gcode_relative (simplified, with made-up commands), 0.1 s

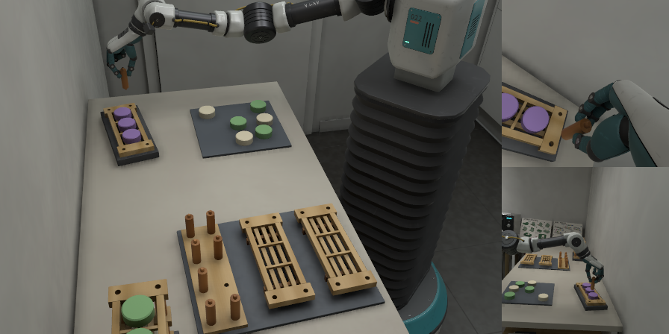R 457 -759 158, 4 -1 -100, 77 -63 3, 11, tips 15 32 124, 24 59 125, 6 56 125, -10 43 55, -22 42 50. Base. Camera 1364 429 912, -63 -48 -61, -61 79 1

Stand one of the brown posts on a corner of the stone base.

G91 G1 X-1.4 Y1.5 Z-11.0 A-0.6 B0.1 C0.0 S0.0
